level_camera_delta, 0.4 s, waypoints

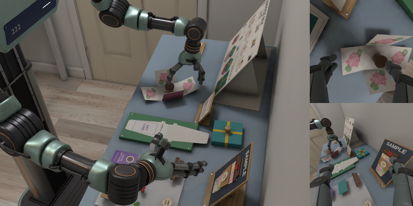R 16 802 634, 55 44 71, 74 13 -66, 126, tips 0 -75 146, 12 74 147, -12 74 147. L 59 982 1140, -19 98 -5, -96 -19 -22, 116, tips 0 67 146, 12 -65 147, -12 -66 147. Base. Camera 1795, -4 69 72, 100 6 0

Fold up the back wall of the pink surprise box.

R500500500 L495520507501499501494t500495500i500504500m500503500
